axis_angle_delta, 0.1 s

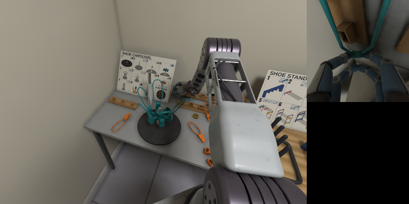R 1006 -277 3, 75 8 -66, -52 69 -51, 20, tips 18 -19 146, 18 16 146, -18 5 142, -18 -5 142. Base. Head -19 44. Camera 252 163 698, 68 -23 -69, -32 -95 0

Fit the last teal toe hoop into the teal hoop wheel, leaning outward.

position: -1.6 0.4 4.2; rotation: -0.76 0.60 0.25 5.0; gripper: 0.5; thumb: 0.0 2.0 -0.8; index: 0.0 -2.7 -1.3; middle: 0.0 -1.4 -0.7; ring: 0.0 1.4 -0.8
base: 0.0 0.0 0.0
